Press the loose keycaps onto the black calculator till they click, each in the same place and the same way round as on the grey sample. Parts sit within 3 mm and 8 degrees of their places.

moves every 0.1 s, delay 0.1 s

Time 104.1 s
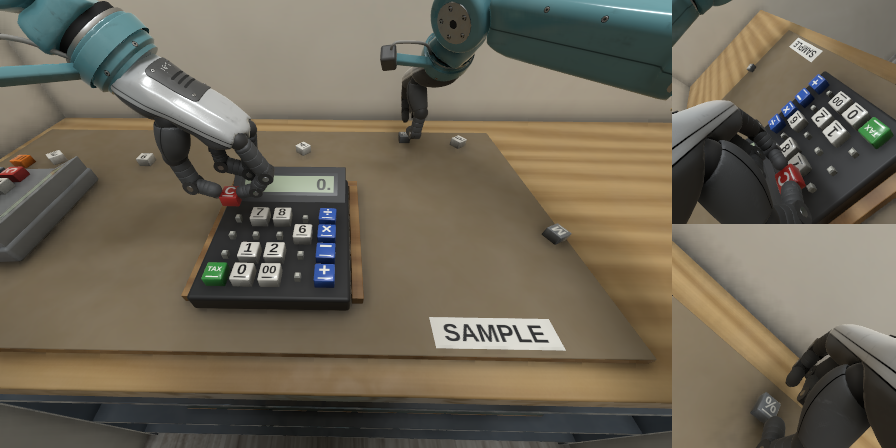C547 R533559365500600500502500600021t516522607i517572607m507544574e575514281 L470549307500600500400500502007t518469607i518439609m507456563e384518282 E511547

L500502499500498500500
L501504498500497500500e497498496
L501508498
L500511499500499500500
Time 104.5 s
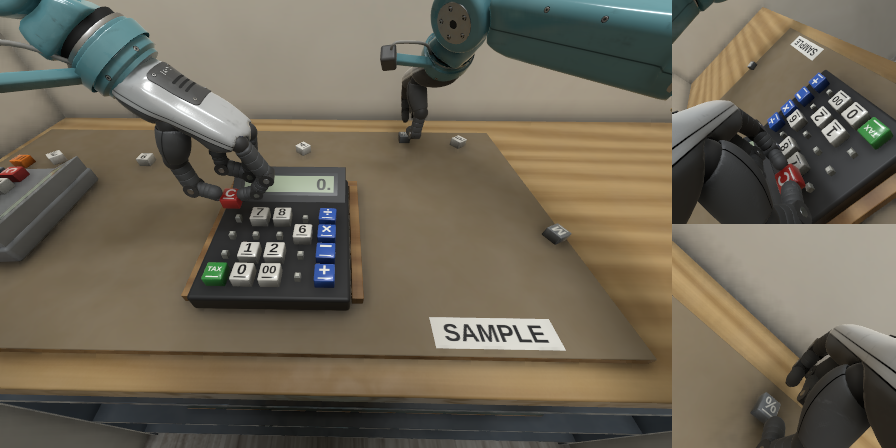C547 R533558365500600500502500600021t516522607i517572607m507544574e575514281 L471550306500600500400500499007t518469607i518439609m507456563e383518281 E511547

L500510500
L500508500
L500507500
L499506500
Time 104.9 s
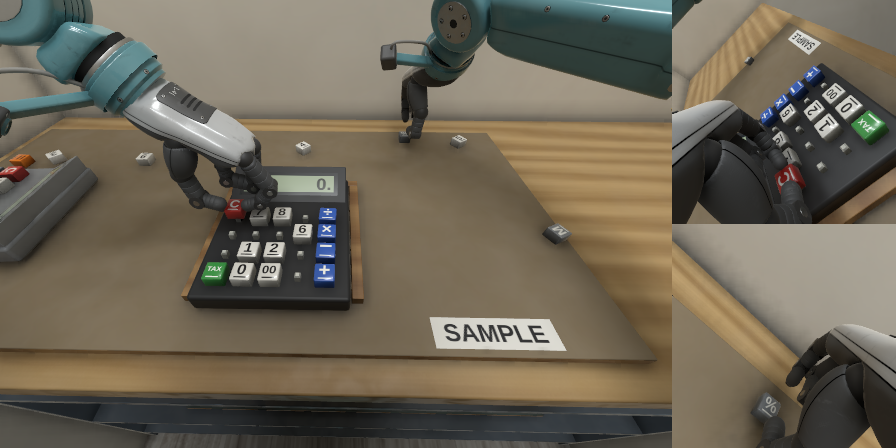C547 R533558365500600500502500600021t516522607i517572607m507544574e575514281 L471554306500600500400500498007t518469607i518439609m507456563e382520281 E511547

hold
hold
hold
L500503500t499499499i500503498
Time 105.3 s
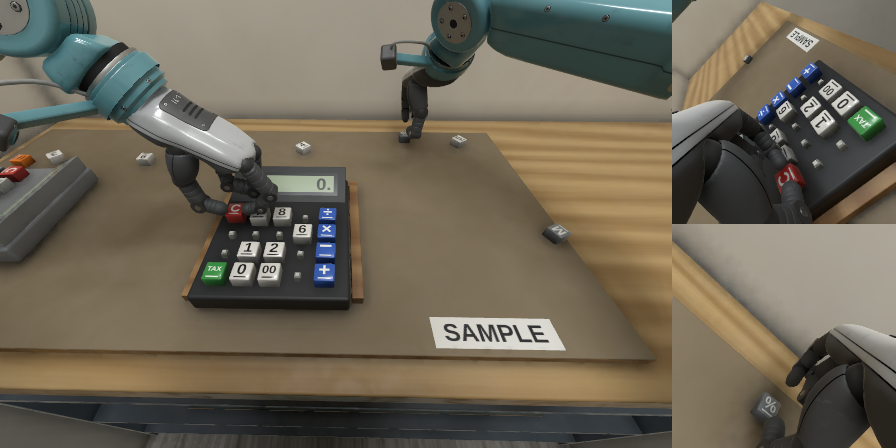C547 R533558365500600500502500600021t516522607i517572607m507544574e575514281 L470555306500600500400500498007t519469607i519439608m507456563e382520280 E511547

Lt500500499i500501500
Lt500501500i500499500
L500503501t500502500i500498501
Lt500503501i500497501
